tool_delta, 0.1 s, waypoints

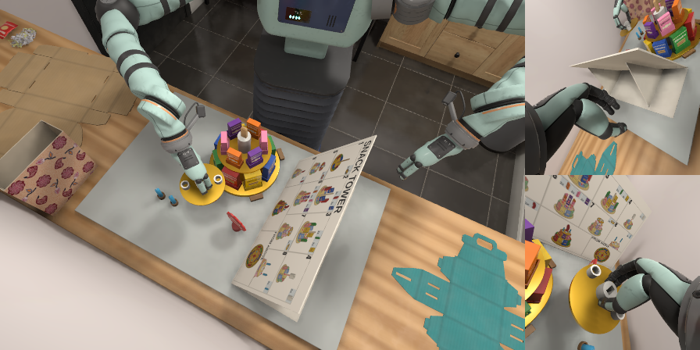R -121 647 289, -1 100 -1, 50 -1 -86, 23, tips 12 21 104, 21 57 105, 6 56 106. L 367 586 302, 0 100 0, 84 0 55, 25, tips 12 -21 104, 20 -58 105, 5 -58 105. Base. Camera 825, 4 90 43, 100 -4 0

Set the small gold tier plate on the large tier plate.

R546481469500501468485t503521493i498490497m499488495 L500500500500500500501t500501500i500500500m500500500 B500500500
